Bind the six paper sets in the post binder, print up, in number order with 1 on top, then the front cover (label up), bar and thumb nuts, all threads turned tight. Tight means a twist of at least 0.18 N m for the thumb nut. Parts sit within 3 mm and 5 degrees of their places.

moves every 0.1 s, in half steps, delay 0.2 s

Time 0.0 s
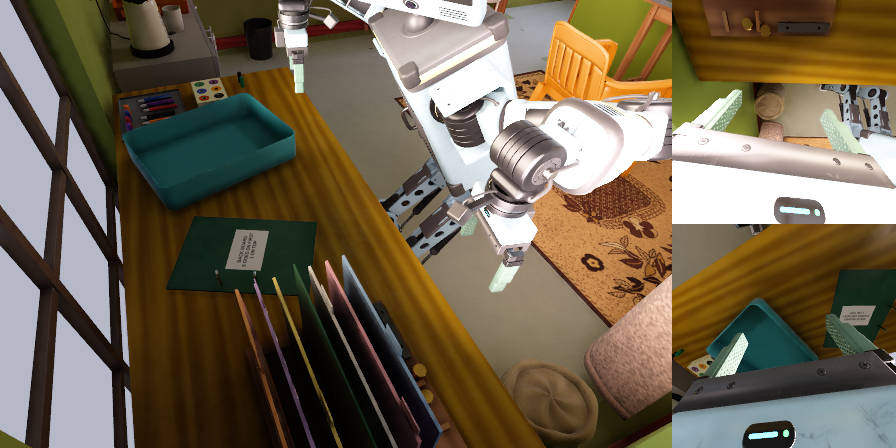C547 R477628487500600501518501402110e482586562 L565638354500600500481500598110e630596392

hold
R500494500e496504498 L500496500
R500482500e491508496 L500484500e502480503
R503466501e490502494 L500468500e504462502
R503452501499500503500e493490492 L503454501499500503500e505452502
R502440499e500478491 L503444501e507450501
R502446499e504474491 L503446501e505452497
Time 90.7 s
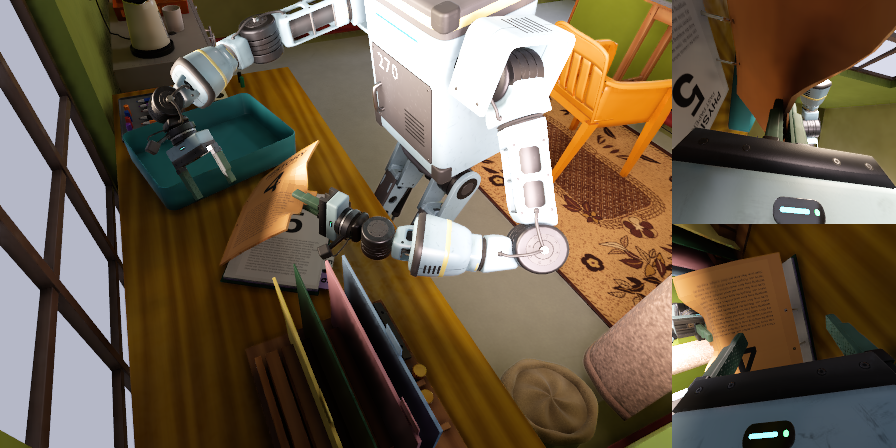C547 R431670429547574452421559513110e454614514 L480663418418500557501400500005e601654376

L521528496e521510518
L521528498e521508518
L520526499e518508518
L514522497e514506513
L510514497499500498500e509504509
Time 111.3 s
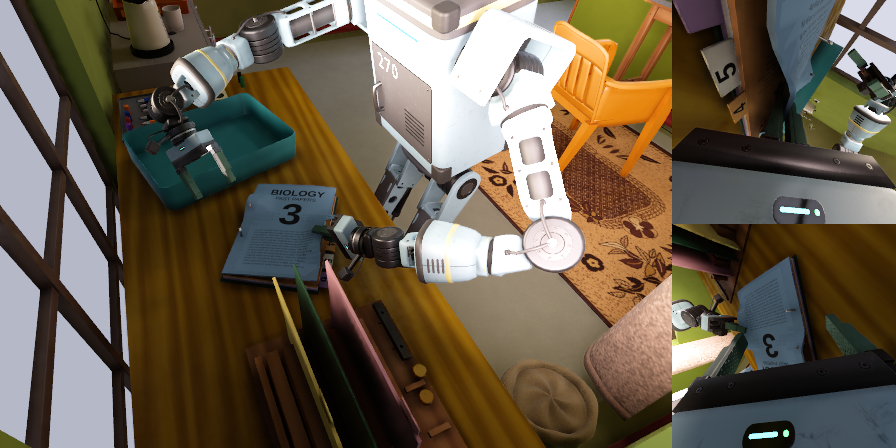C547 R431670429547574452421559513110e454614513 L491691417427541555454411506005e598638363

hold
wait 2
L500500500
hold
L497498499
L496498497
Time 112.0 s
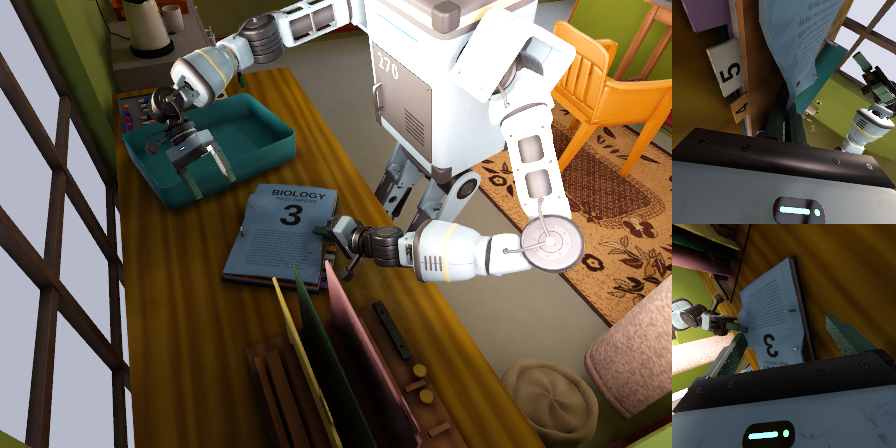C547 R431670429547574452421559513110e454614513 L492692416428543555452412506005e596636362

hold
hold
hold
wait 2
L499500503
L498500505500498500500
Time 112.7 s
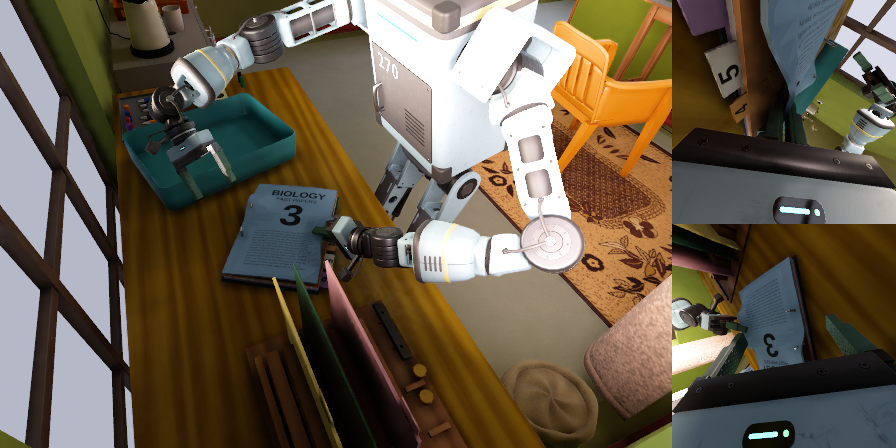C547 R431670429547574452420559513110e454614513 L492692416429543556452412507005e596636362

L497500508500496500500
L497500508500496500500
L498500505
L497500504500498500500
L498500501500500500500
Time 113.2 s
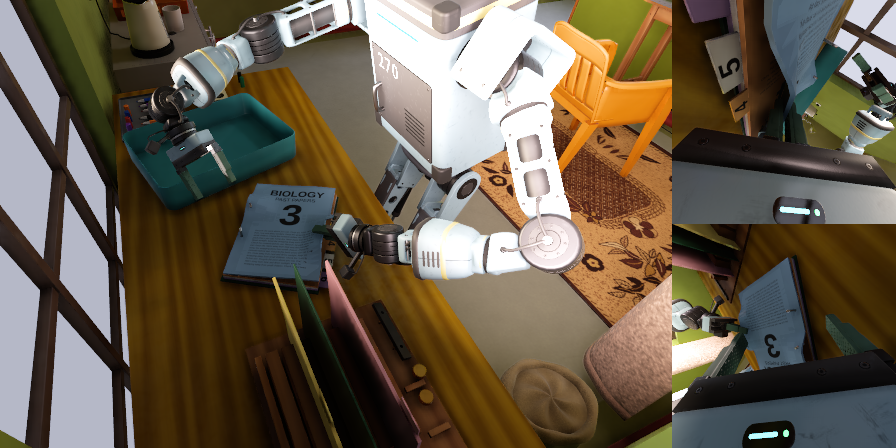C547 R431670429547574452420559513110e454614513 L492692417427543553452413505005e595635361

L499500494500504500500
L501502493500504500500
L501500493500504500500
hold
hold
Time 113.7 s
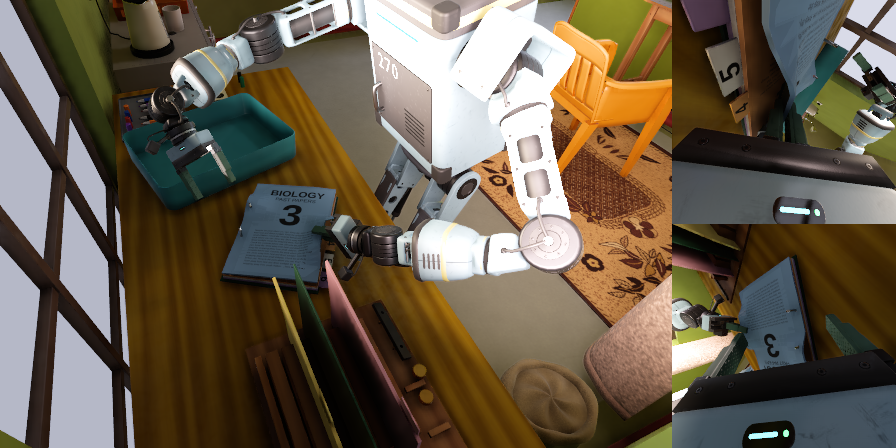C547 R431670429547574452421559513110e454614513 L491692417428543555452413506005e595635361

hold
L502500499
hold
hold
L500494500501500506500
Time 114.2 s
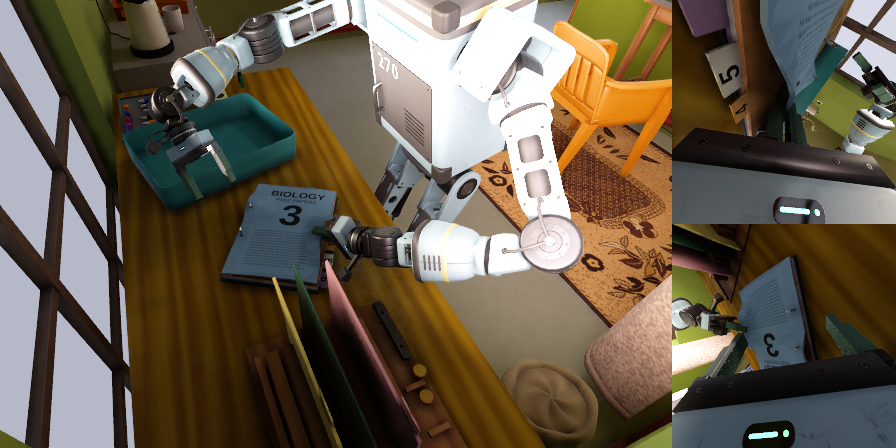C547 R431670429547574452421559513110e454614513 L491692416429543555452413507005e596636362

L498488501503500514500
L495478503503500523500
L494470501504500529500
L496472500503500528500
L497482499502498521500e523534531
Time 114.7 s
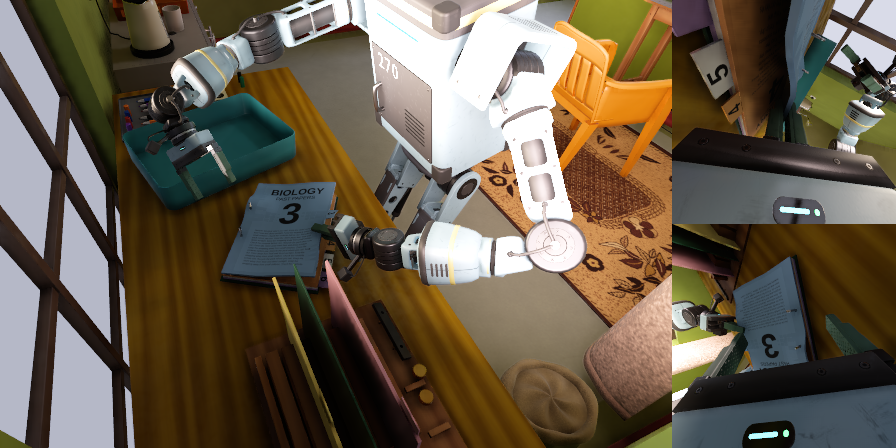C547 R431670429547574452421559513110e454614513 L491688416424533556463407505005e601641366

Le506514512
L499504498499498498500
L500510500499498489500
L503520501499500485500
L501522502498500479500
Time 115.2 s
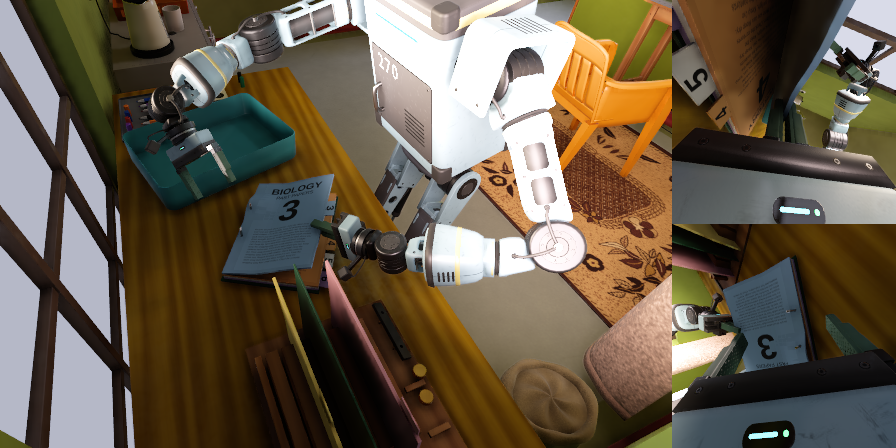C547 R431669429547574452420559513110e454614514 L490686417421524557473404504005e605648372

L503524501497500472500
L502520499497502477500
L502514499498502483500
L500508500
L500502500
